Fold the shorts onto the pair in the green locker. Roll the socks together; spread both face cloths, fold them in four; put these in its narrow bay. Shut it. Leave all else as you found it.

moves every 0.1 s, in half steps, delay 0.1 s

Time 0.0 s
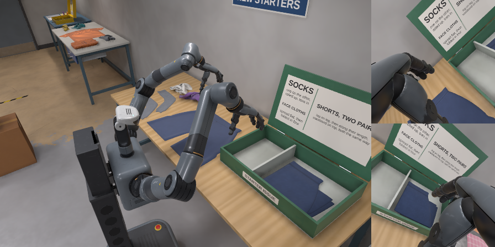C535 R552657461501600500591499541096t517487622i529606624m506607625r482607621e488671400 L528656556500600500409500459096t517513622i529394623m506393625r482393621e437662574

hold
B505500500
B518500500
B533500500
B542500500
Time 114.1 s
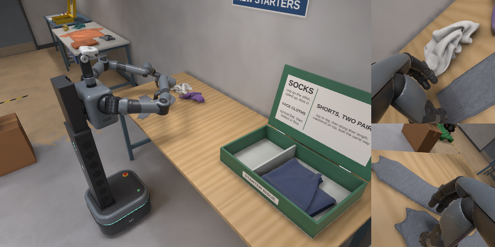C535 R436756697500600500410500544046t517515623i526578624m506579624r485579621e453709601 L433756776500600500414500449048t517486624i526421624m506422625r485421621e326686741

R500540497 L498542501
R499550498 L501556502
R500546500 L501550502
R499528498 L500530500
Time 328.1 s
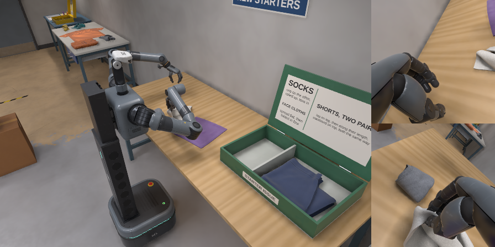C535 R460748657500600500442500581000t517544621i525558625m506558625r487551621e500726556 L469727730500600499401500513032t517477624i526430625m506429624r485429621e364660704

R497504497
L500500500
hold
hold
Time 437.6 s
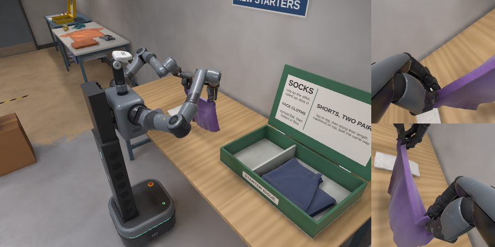C535 R528693591499600501509499600000t514535623i524549625m506548625r487548621e485675495 L493697633500600500421500438000t517454620i525441625m506443624r487449621e418657692

hold
hold
hold
hold
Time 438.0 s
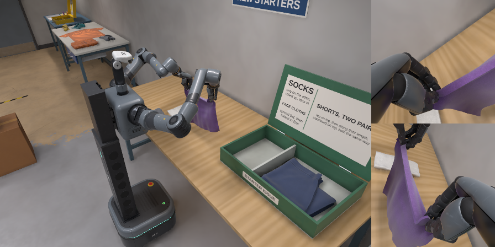C535 R528693591499600501509499600000t514535623i524549625m506548625r487548621e485675495 L493697633500600500421500438000t517454620i525441625m506443624r487449621e418657692

hold
hold
hold
hold
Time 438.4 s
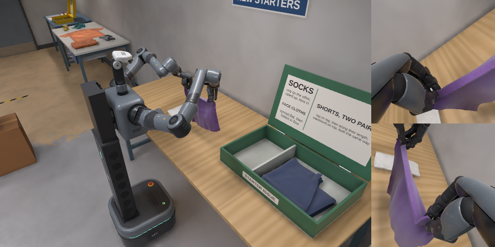C535 R528693591499600501509499600000t514535623i524549625m506548625r487548621e485675495 L493697633500600500421500438000t517454620i525441625m506443624r487449621e418657692

hold
hold
hold
hold
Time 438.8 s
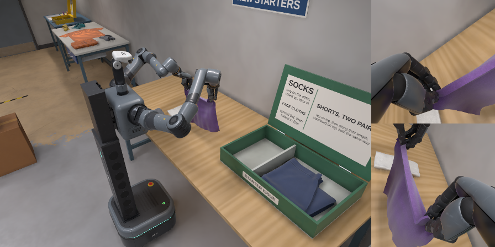C535 R528693591499600501509499600000t514535623i524549625m506548625r487548621e485675495 L493697633500600500421500438000t517454620i525441625m506443624r487449621e418657692

hold
hold
hold
hold
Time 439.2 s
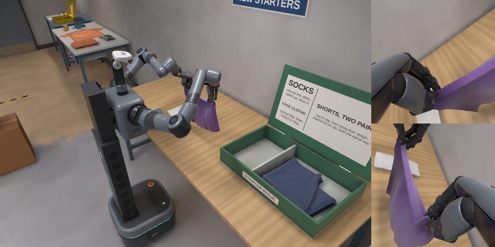C535 R528693591499600501509499600000t514535623i524549625m506548625r487548621e485675495 L493697633500600500421500438000t517454620i525441625m506443624r487449621e418657692

hold
hold
R497502497500504503500 L497500500
R492502494501508507500 L492502496
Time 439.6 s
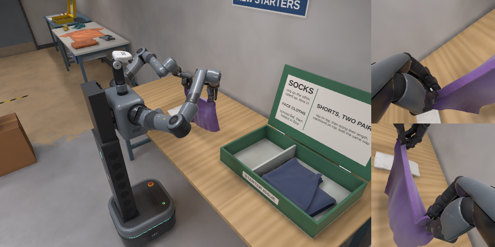C535 R528693591499600501509499600000t514535623i524549625m506548625r487548621e484674495 L493697633500600500421500438000t517454620i525441625m506443624r487449621e418657692

R488504492502510512500 L486502493501502502500
R484508490503514516500 L484504493
R483512489504516517500 L484506490
R483512489504516517500 L484508490
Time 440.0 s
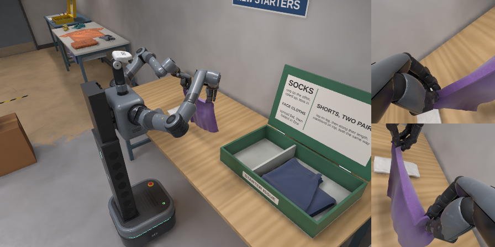C535 R525695590490599503518499598000t514535623i524549625m506548625r487548621e480671492 L491697632500600500421500439000t517454620i525441625m506443624r487449621e418656692

R483514489503514519500 L484508490498502501500
R484516490504514520500 L484508490
R485518489504516517500 L484510490i498526488
R485518489504516517500 L484512490500502500500
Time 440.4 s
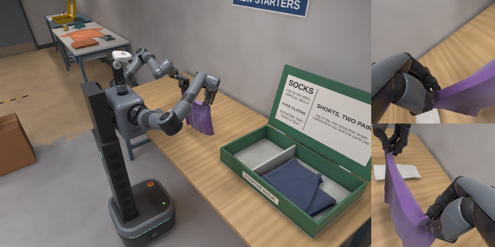C535 R521698588477597508529499596000t514535623i524549625m506548625r487548621e473665490 L487699630499600500420499440000t517454620i525441625m506443624r487449621e418657692

R484518487504516517500 L483512489m500512494
R484520487506518516500 L483514489
R483524486507518515500 L483520489m500512494
R483526486506518513500 L480524488e500498500
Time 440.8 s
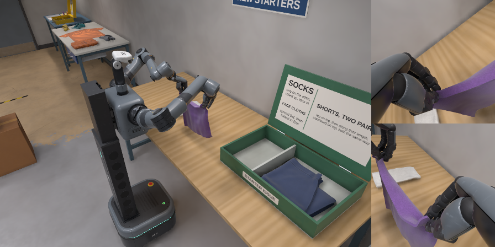C535 R517702585467593515541500591000t514535623i524549624m506548625r487548621e465658489 L484702627499600500420499440000t517454620i525441625m506443624r487449621e418658693

R486528486506518513500 L483528489
R491530489506518513500e478494495 L489530493
R503532500e502514493 L501534502
R516532510e524520498 L515534508
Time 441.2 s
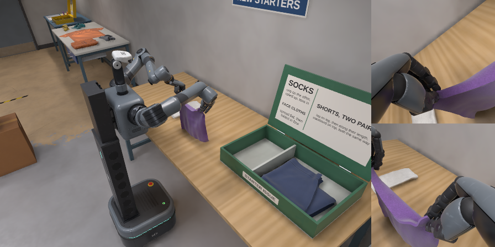C535 R514708583460589524552500585000t514535623i524549624m506549625r487548621e460656488 L480708626499600500420499440000t517454620i525441625m506443624r487449621e419659693

R523532515e535522502 L524532516
R525530518 L527528519
R525526518500498500500 L525526518
R528524518 L527524519
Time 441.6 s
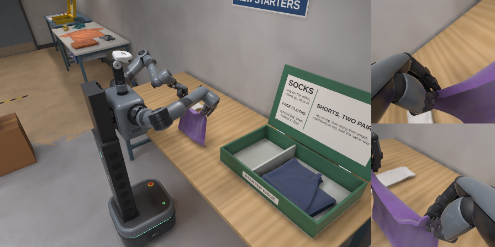C535 R519715586460588524552500585000t514535623i524549624m506549625r487548621e469662489 L485715629499600500420499440000t517454620i525441625m506443624r487449621e420663694

R528524518500496500500 L530522520
R530522520 L530522520
R530522520500496500500 L530522520
R530522520499496498500 L530522520
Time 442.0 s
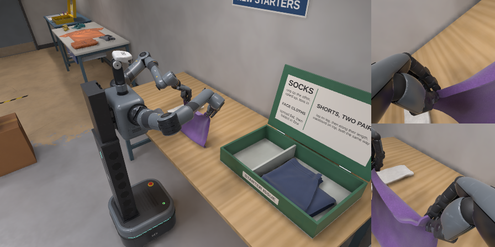C535 R525720590459588523550501587000t514535623i524549624m506549625r487548621e478671491 L492720633499600500420499440000t517454620i525441625m506443624r487449621e421666695

R530522520500496497500 L527522519
R528522521500496497500 L528522521
R528522521500494497500 L530522520e504508499
R527522519499494498500 L530522520
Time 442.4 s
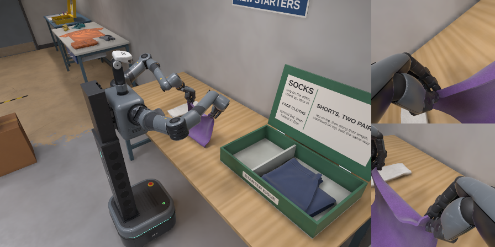C535 R532724595459589521546500589000t514535623i524549625m506549625r487548621e486680494 L498725637499600500420499440000t517454620i525441625m506443624r487449621e422669695

R528522518499496498500 L528520518502500499500
R530522520499496496500 L527522519
R530522520499494496500 L528522521
R528522521499494498500 L528522521
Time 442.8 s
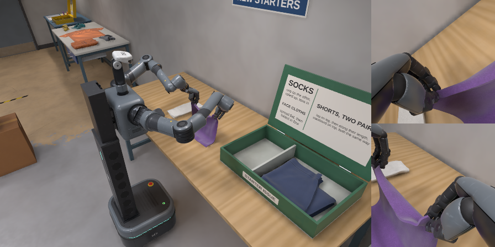C535 R538729599460590519543500590000t514535623i524549625m506549625r487548621e492688500 L504729641499600500420499440000t517454620i525441625m506443624r487449621e424672695

R528522521500494497500 L530522520
R528522518499492496500 L530522520
R528522518499490496500 L528522518
R528520521497490497500 L528520521e507508496
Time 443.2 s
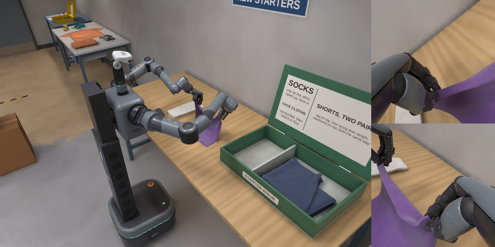C535 R545734603461591516537500593000t514535623i524549625m506549625r487548621e497694507 L511734645499600500420499440000t517454620i525441625m506443624r487449621e426675694

R528522521499492498500 L528520521e507508496
R528520521500492497500 L528520518e509510495
R522516513500492497500 L522518513
R515508508 L513508510
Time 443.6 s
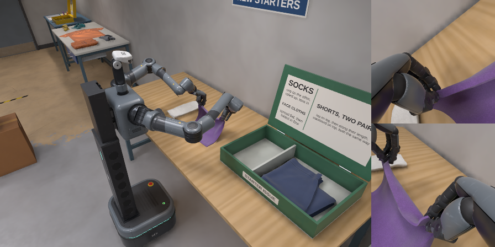C535 R551738607461591512531500595000t514535623i524549625m506549625r487548621e502698515 L517739649499600500420499440000t517454620i525441625m506443624r487449621e428677693

R508504504499498498500 L507504505
R503502503 L503502503
R501500502
L501500502
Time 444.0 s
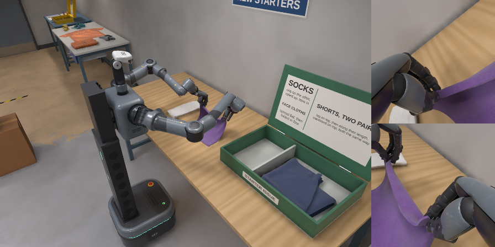C535 R552739608461592511529501596000t514535623i524549625m506549625r487548621e502699516 L519740650499600500420499440000t517454620i525441625m506443624r487449621e428678693

hold
R500500500
hold
hold
R495498497502496499500 L493500495
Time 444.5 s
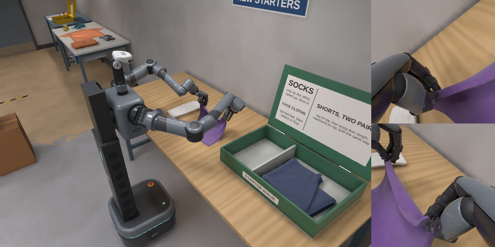C535 R552739608461592511529501596000t514535623i524549625m506549625r487548621e502699517 L519740650499600500420500440000t517454620i525441625m506443624r487449621e428678693

R488498492505494496500 L485500492500498497500
R481498487505490493500 L477500485502498496500
R477500482506488492500 L469500479505498496500
R475500482508486491500 L468502477505496496500
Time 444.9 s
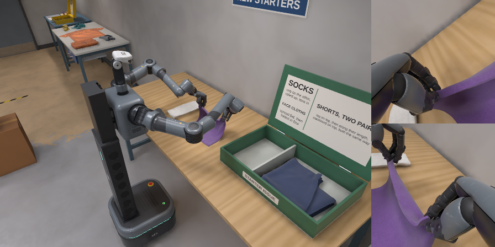C535 R549739606465593512523496597000t514535623i524549625m506549625r487548621e500699512 L514740647502600502421502439000t517454620i525441625m506443624r487449621e427678694

R475500479509486492500 L471504478502496496500
R475502479509486492500 L472506479503498495500e498498501
R475504479508486491500 L470508480506498495500e500496500
R473508478508486491500 L472510479506498495500e503498497
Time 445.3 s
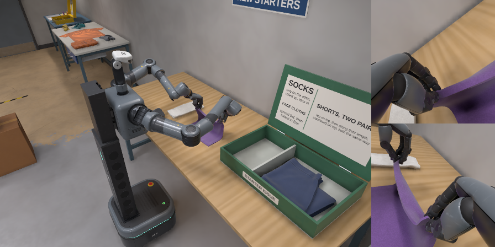C535 R544740601470594515512489599000t514535623i524549625m506549625r487548621e497698506 L508741643506600505422507438000t517454620i525441625m506443624r487449621e427677694

R475512477509486492500 L473514478506500495500
R476518478509486492500 L473518478506500495500
R478520480509488492500 L475520479505500493500
R478520480509488492500 L475522479505500493500
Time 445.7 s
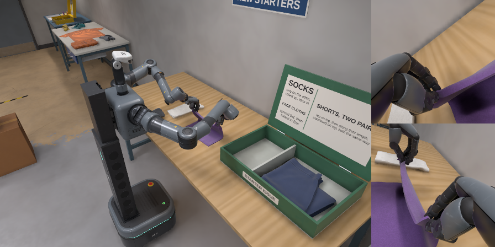C535 R539744597474595518502481598000t514535623i524549625m506548625r487548621e493698500 L503745638511599508423514438000t517454620i525441625m506443624r487449621e428679693

R478520480509488492500 L475522482505500493500
R478522480509488492500 L476522481505500493500
R479524478510488494500 L477524482506500495500
R480524480510488494500 L477524482508500494500e515508487
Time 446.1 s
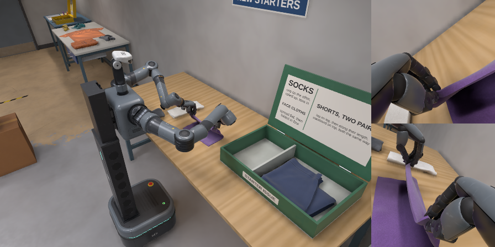C535 R534748593478595523492474596000t514535623i524550625m506549625r487548621e489698496 L498749634516598512424520438000t517454620i525441625m506443624r487449621e430682691

R480524480510490494500 L477526482506500492500e515508487
R480524480510490494500 L479526484506500492500
R482526481510488494500 L479528484506500495500
R482528481509488495500 L480528486506500495500
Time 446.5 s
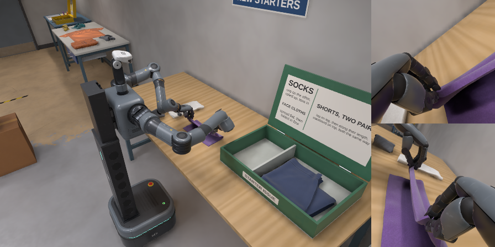C535 R530754589480594529482467593000t515536623i524550625m506549625r487548621e486699493 L494755631521596517425527439000t517454620i525441625m506443624r487449621e434685688

R483528483509490495500e489506491 L480528486505500493500
R483528483509490495500e491506492 L480528486505500493500
R483526483506490495500e492510494 L481528487505500496500
R488522486505492496500e493510495 L487522490503500497500r500501500
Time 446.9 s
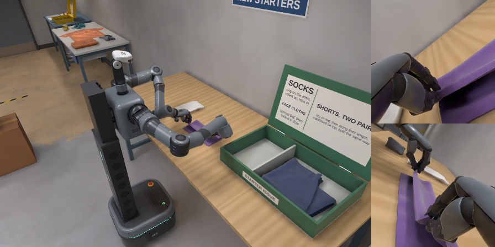C535 R526760586481592533474463589000t515536623i524550625m506549625r487548621e483701491 L490761628525595520426532441000t517454620i525441625m506443624r487449621e437690685

R492514491504494499500e500504500 L492514494503500497500m500513494
R496508495502496499500e501502502 L496508498
R499504496502498499500 L496504501
hold
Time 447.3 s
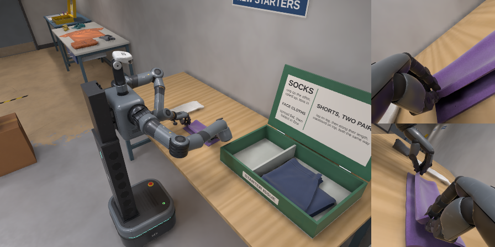C535 R525762585481592535471461587000t515536623i524550625m506549625r487548621e483702490 L489763627526594521427534441000t517454620i525441625m506443624r487450621e438691683

L497502500500500500500
L500500500
R503500500
Rt507538481i498474486
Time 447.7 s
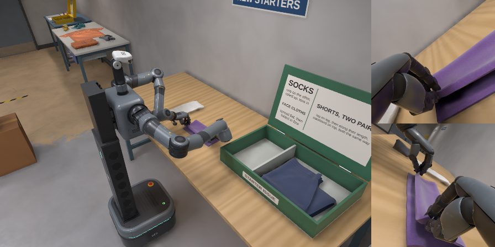C535 R525762584481592535471460587000t515536623i524550625m506549625r487548621e483702490 L488763627526594521427534441000t517454620i525441625m506443624r487450621e438692683

R501502502t506530487i499482491m500492494r500503500 L501500502t504480490i498520492m500509496r500497500
R501504502497500500500t504516496i500494497m500500497r500505500 L501502502t501497499i499509497m500503499r499494500
R502502499t502499500i501509499m500511499r499514501 L500502500t500515503i500495499m500493500r499489500
R502500496t502502500i500504499m500505499r500505500 L499502498t500511503i500500499m500498500r499494500
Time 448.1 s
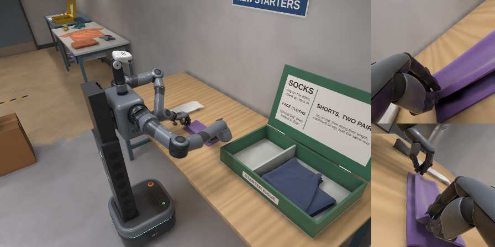C535 R525763585481592534471461588000t515537623i524555625m506554625r487554621e483702491 L489764627526594521427534441000t517457621i525440625m506441625r487444621e438692683

R501498492t502495501i501508499m500508500r499507500 L495500497t500517503i501495500m500493500r499492500
R502496487t502496501m500504500r500502499 L492496496t500507501i500497500m500498500r500496500
R504494483499502498500t501490500i501510499m500508500r499508500 L489494493t500508500i501493500m500493500r499492500
R506492479496502495500t500497500i500502500m500502500r500503500 L485492492t500501500i500498500m500499500r500498500
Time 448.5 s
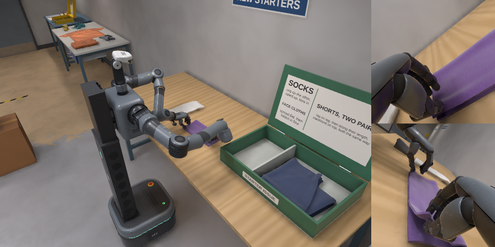C535 R526762582482592534471462588014t517532624i525563624m506562624r486561621e482701490 L487763626526594521427534441020t517472624i525436624m506436625r486436621e438692683

R505486478491500492500t499494500i500505501m500506500r499507500 L481486490498500501500t500505500i501494500m500494500r499494500e500490500
R504478481487496490500i500502501m500503500r500504500 L481478493494500505500t500502500i500498500m500498500r500498500
R505466488481494487500t500492500i501507500m500509500r499509500 L480468498492500509500t500507500i501493500m500492500r499493500
R506458495476492487500t500488500i501511500m500512500r499512500 L484462506489500515500t500511500i501489500m500489500r499489500
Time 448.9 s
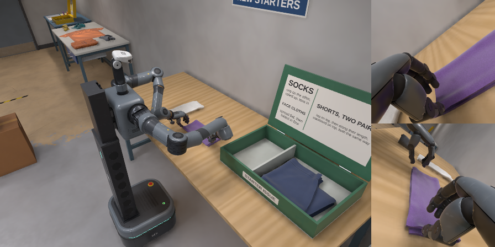C535 R527758577488596525467472590026t517526624i525568625m506568625r486568621e481693489 L483759624523596518425529440029t517476624i526431625m506431625r485430621e437690685

R505450506476492487500t500487500i501513500m500513500r499512500 L489454515486500517500t500512500i501489500m500488500r499489500
R505452512478492487500r499509500 L493454519484500519500
R502470509485496492500 L496468514490500513500i500497500m500497500r500497500
hold
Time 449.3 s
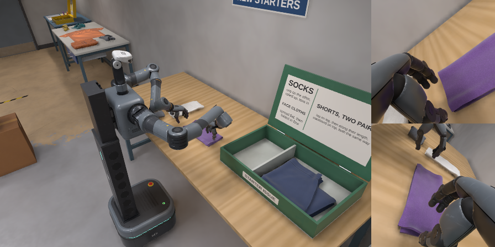C535 R528749578496599509461490592051t517513624i527581625m506581625r484581621e483688490 L481750627511599509423514438052t517487624i527420625m506419625r484420621e430685692

hold
hold
hold
hold
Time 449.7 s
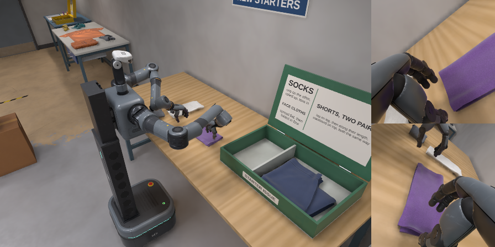C535 R528749578496600509461490592051t517513624i527581625m506581625r484581621e483688490 L481750627511599509423514438052t517488624i527419625m506419625r484419621e430685692

R497500503
R497500503500498500500
hold
hold
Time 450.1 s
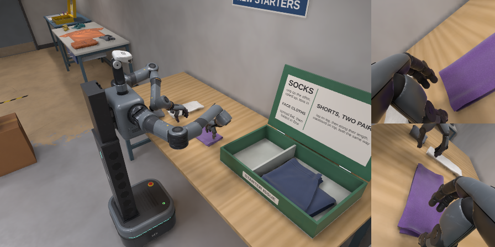C535 R528749578496600509461490591052t517513624i527581625m506581625r484581621e483688490 L481750627511599509423514438052t517488624i527419625m506419625r484419621e430685692

R496498508 L503496516498502501500
R491496518499498498500i500499500r500499500 L506492532t500499500
R486494527499494498500 L509490550497502503500e454480536
R483494533496492498500t500501500m500499500 L512488563495504504500i500501500m500501500e443476538
